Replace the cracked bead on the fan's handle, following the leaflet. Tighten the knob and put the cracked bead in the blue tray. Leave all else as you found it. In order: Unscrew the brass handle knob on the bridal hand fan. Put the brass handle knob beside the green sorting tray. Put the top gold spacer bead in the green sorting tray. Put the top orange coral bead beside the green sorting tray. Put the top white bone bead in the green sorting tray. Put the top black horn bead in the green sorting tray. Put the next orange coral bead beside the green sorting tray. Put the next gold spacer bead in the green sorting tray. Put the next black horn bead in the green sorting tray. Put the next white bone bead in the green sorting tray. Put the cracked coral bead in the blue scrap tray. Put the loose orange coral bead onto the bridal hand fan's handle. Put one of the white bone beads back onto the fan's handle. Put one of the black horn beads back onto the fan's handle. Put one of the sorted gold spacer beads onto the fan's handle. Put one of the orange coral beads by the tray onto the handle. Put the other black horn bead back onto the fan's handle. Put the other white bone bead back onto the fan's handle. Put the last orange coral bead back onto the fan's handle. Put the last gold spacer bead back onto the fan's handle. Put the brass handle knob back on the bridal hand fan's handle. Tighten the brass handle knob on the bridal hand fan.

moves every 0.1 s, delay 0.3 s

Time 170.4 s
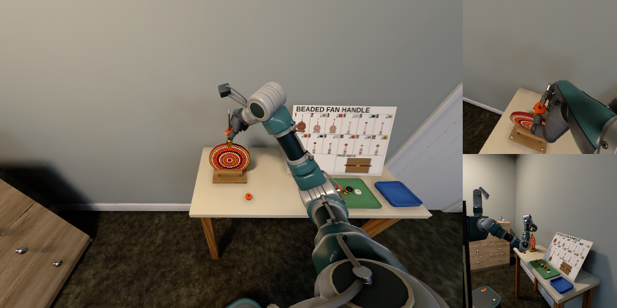C542 R497577367458591501503500600011t517528607i517564608m507543568r490540561l479539555e565595316 E475542

R498469501e505470510
R498469501e504470509
R498468502m500501498r499501499l500501499e503471508
R500469501e500475507
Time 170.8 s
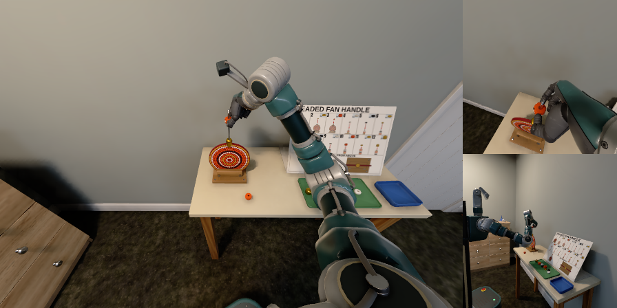C542 R497565367458591501504500600011t517527607i518564608m507543565r490541558l479541552e567582321 E475542

R512476500
R526484496m500501500r500502499
R542496492500501500500
R550509490500502500500
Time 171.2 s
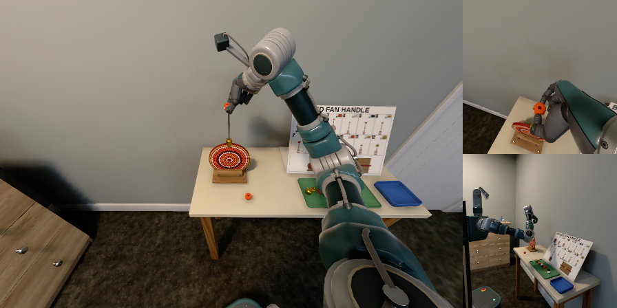C542 R498553368457590501504500600012t518527607i518564608m507544563r490542556l478542551e568572323 E475542

R553520490500504500500
R551524491500505499500
R547524491500505499500e546506456
R544522491500504499500e534514460
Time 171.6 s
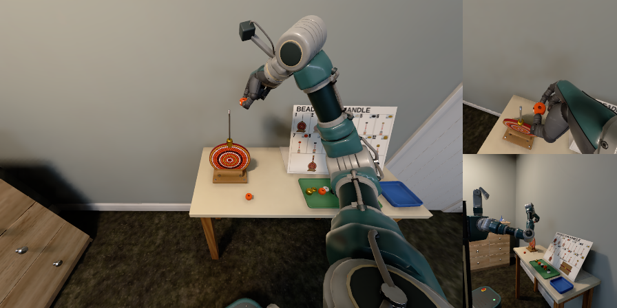C542 R515553365457590502506500600012t518528607i518564608m507545563r490543556l478542551e584574313 E475542

R544522491500504500500e520525465
R546524492500505500500e508537470
R549525492499505499500e500542473
R551526491499505499500e497541473
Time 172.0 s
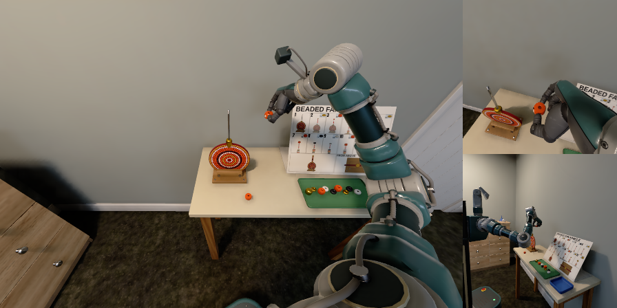C542 R534563362458590505512500599012t518528607i518564608m507545563r490543556l478542551e599580297 E475542

R552527490499505499500e501533467
R552527490499506499500e500530467
R551526490499506499500e496528471
R551527490499506499500e493527474
